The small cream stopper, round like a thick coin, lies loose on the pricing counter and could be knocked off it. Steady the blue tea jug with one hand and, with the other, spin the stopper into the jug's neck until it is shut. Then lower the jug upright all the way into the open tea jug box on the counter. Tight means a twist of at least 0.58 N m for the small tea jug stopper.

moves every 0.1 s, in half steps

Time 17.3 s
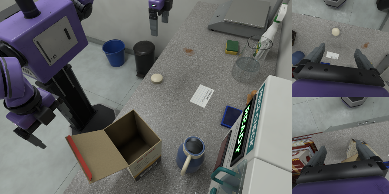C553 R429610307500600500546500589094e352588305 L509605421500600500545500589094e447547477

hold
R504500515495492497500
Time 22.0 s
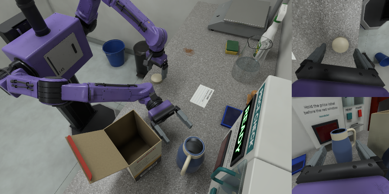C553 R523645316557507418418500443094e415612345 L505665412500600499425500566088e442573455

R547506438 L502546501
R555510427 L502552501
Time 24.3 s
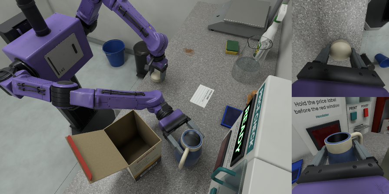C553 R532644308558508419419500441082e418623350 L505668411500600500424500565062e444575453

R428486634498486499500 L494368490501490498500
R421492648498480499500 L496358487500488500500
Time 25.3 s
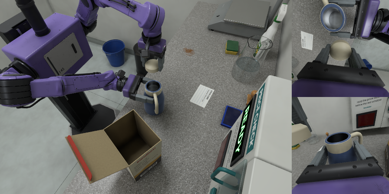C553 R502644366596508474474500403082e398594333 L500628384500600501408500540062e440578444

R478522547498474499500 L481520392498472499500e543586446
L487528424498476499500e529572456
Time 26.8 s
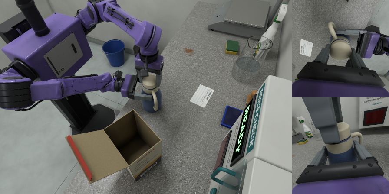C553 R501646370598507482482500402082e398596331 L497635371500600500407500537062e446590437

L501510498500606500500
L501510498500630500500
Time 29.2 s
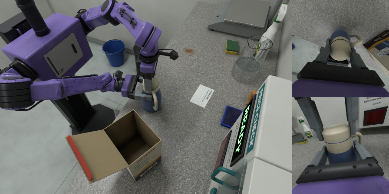C553 R501646370598507482482500402082e398596331 L497636371500600499471499404062e458597444

L504504502501644498500e518522500
L504504502501644498500
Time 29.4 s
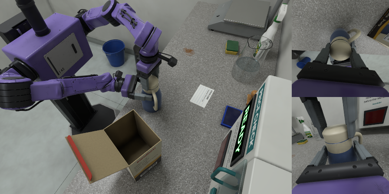C553 R501646370598507482482500402082e398596331 L497636371500600499436500423062e459598444

L504502502501644498500
L504502502501644498500
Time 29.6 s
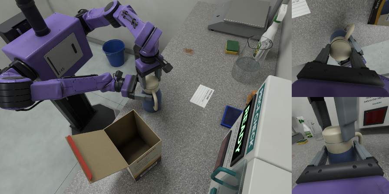C553 R501647370598507482482500402082e398596331 L497636371500600500412499453062e460600444

L502502501501638498500e512524499
L502502501501614498500
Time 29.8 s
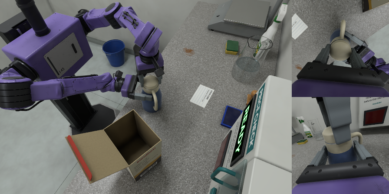C553 R501646370598507482482500402082e398596331 L497636371500600500401500489062e461601444

L502502501501584498500
L504502502501552498500
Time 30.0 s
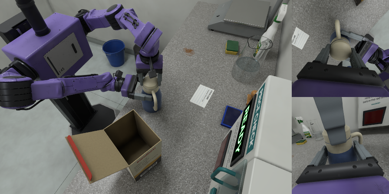C553 R501646370598507480480500402082e398595331 L497636371500600500401500510062e461603444

hold
R499500502500494500500
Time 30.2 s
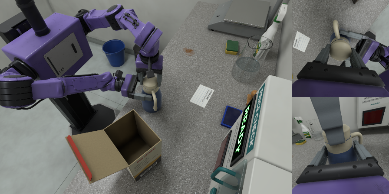C553 R501646370598507479479500402082e399595332 L497636371499600500401499516062e461603443

hold
hold
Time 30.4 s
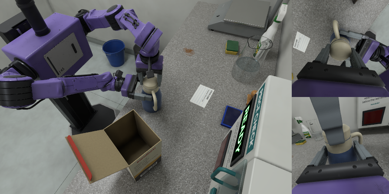C553 R501646370598507479479500402082e399595332 L497636371499600500401499516062e461603443

R499500502500494500513 L501502503501508498522
hold
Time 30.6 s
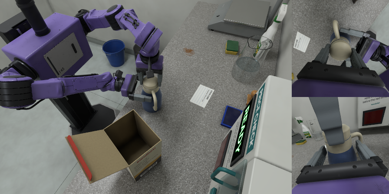C553 R501646370598507480480500402094e398595332 L497636371500600500402500517080e461603443

hold
R500500500500496500500 L500500500
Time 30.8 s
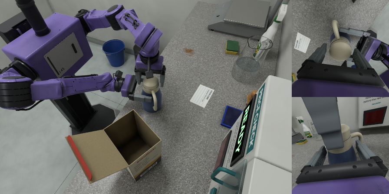C553 R501647370598507481481500402094e398596331 L497637371500600500402500519084e462603444

L500496500500500500500
L502474501500492500500
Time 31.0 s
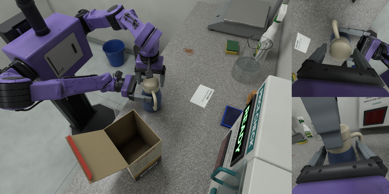C553 R501647370598507482482500402094e398596331 L497636371500600500402500519084e462603444

R496500503 L502448505500482500500
R478498504 L511426528500468500500
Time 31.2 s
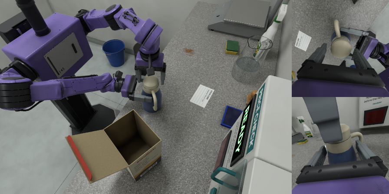C553 R500647370598507482482500402094e398596331 L498632371500600500401500514084e460602442

R456494507501500503500 L522420558500458500504
R449476508510506516500 L538434598500450500500
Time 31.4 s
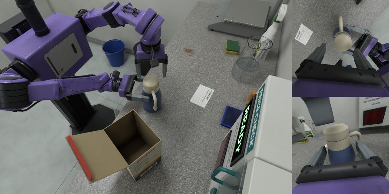C553 R497646370598508482482500402094e396595330 L500626376500600500400500502088e459599443

R460458509521512533500 L550454628500448500503
R489440504533520550500 L557474649500446500500
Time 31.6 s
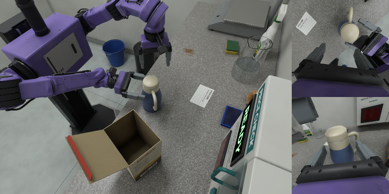C553 R493643371596518479478504403094e393592329 L504622386500600500401500487091e463595452

R513432500540526563497 L559482655500448500500e545480646
R526438497543534566500 L556486647500450500500
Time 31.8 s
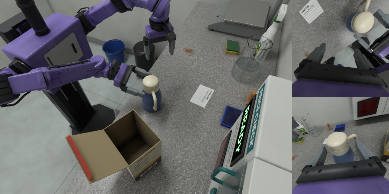C553 R495637370590536475469510405091e390588329 L508620398501600500404501473091e467593464

R525452499544538569496 L552488633500454500503
R518474500541544570500 L543490611502462501500
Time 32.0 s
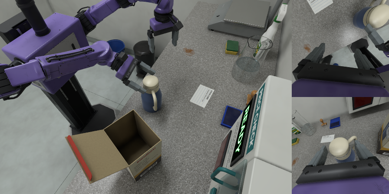C553 R497633370578555471457514411087e390585333 L513619409501600499408501461094e469592474

R511490501537546570495 L533492586501472503500
R504504502530548564500 L520496553501482503500
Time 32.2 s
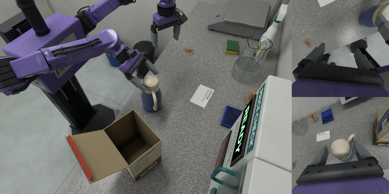C553 R498633370562572468443513419082e394584338 L515619416500600500411500454094e469592480

R499512502522548558500
R499514502514542547500
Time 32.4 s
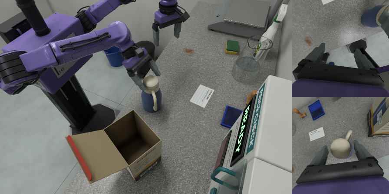C553 R498634370545582465431507428082e400584345 L516619418500600500413500451094e469592482

R497512501509532536500
R497506501505520521500
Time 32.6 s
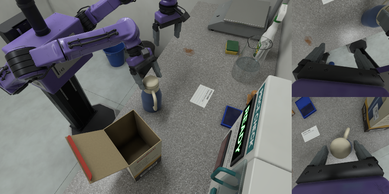C553 R498635370533587464425501434082e404586352 L516619418500600500413500451094e469592482

R498502499504510511497 L498498499
R498500499501504503497
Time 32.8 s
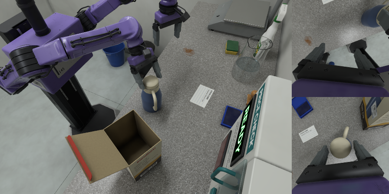C553 R498635370530588464423500436079e405586354 L516619418500600500413500451094e469592482

hold
hold
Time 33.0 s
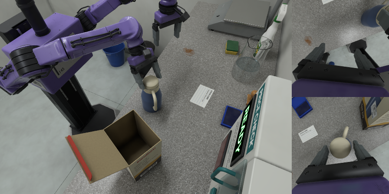C553 R498635370530588464423500436079e406586354 L516619418500600500413500451094e469591482

hold
hold
hold
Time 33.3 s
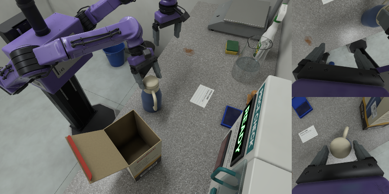C553 R498635370530588464423500436079e406586354 L516619418500600500413500451094e469591482

R501500498500500500460
R501500498500500500460
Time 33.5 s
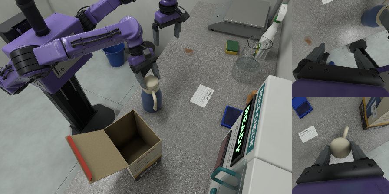C553 R498635370530588464423500436063e406586354 L516619418500600500413500451094e469591482

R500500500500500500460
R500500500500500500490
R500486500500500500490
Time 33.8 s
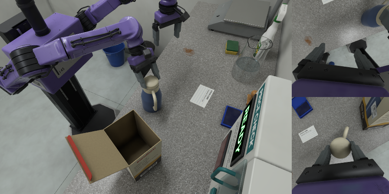C553 R498635370530588464423500436062e406586354 L516619418500600500413500451094e469591482

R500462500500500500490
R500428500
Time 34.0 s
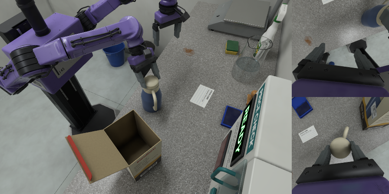C553 R498634370530588464423500436062e406586355 L516619417500600500413500451094e469592482

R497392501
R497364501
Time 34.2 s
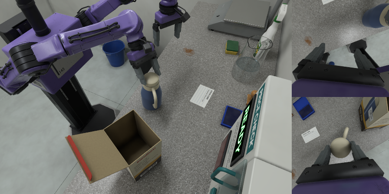C553 R498627370530588464423500436065e405584357 L516619417500600500413500451094e469591482

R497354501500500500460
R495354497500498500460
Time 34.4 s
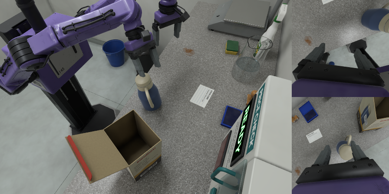C553 R498615370530588464423500436056e404582361 L516619418500600500413500451094e469591482

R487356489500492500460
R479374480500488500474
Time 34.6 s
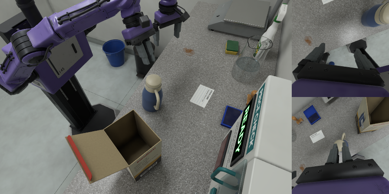C553 R498603370530588464424500436016e404581367 L516619418500600500413500451094e469591482

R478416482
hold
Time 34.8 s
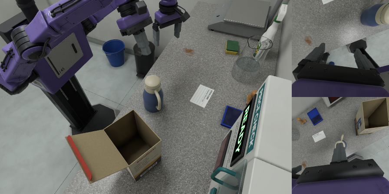C553 R496594368532588466426500433000e404580369 L516619418500600500413500451094e469591482

hold
hold
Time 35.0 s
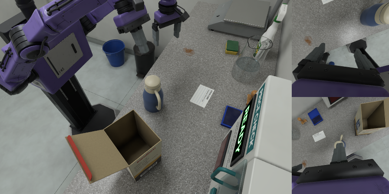C553 R495593367532588466426500432000e403579369 L516619418500600500413500451094e469591482

R502504501500500500540
R503522504500500500540
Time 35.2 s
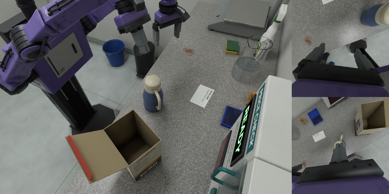C553 R495593367532588466426500432016e403579369 L516619418500600500413500451094e469591482

R505548507500498500540
R511582510500496500540
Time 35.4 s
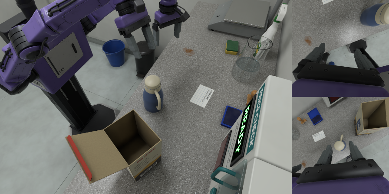C553 R495595368532588466426500432056e403579368 L516619418500600500413500451094e469591482

R518612513500494500526
R520630514500494500500
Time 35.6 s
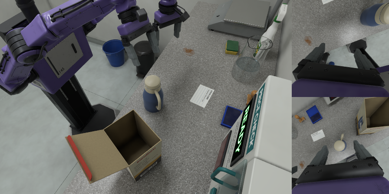C553 R496603369532588466427500431082e402579363 L516619418500600500413500451094e469591482

R520636514
R518630509500496500500
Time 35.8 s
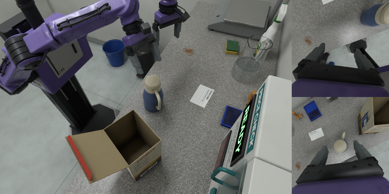C553 R498614370532588466428500430082e403582359 L516619418500600500413500451094e469591482

R516620504
R514602498
